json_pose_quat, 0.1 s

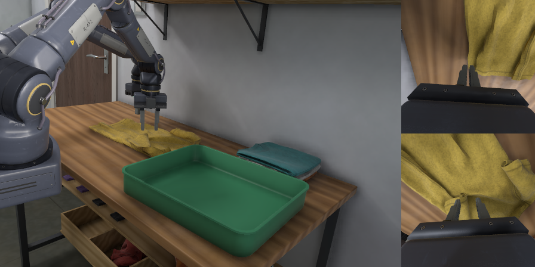R 522 8 58, 0 -1 -100, 87 -49 0, 36. L 608 221 56, 0 0 -100, -99 -12 0, 5. Base. Camera -84 -913 392, 65 70 -30, 75 -66 8
{"right": {"position": [0.522, 0.008, 0.058], "rotation": [0.003, 0.863, 0.505, -0.001], "gripper": 0.036}, "left": {"position": [0.608, 0.221, 0.056], "rotation": [0.001, -0.749, 0.662, 0.000], "gripper": 0.005}, "base": [0.000, 0.000, 0.000]}

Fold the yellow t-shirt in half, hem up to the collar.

{"right": {"position": [0.511, 0.008, 0.051], "rotation": [-0.001, 0.854, 0.520, 0.000]}, "left": {"gripper": 0.008}}
